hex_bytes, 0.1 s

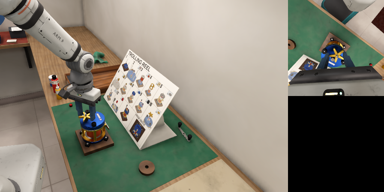R -185 504 602, 0 100 0, -93 0 37, 45. Base. Camera 1450, 4 55 83, 100 -7 0

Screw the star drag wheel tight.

800800800800800800AD6800800800
